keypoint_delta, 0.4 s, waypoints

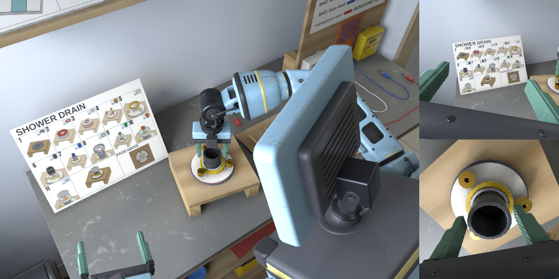R -1 917 733, 0 100 0, 100 0 -2, 69. L -211 729 343, -36 7 93, 90 29 33, 110. Base. Camera 1910, -1 76 65, 100 1 0

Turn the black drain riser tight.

R500501499532501432469499571 L500500500 B500500500
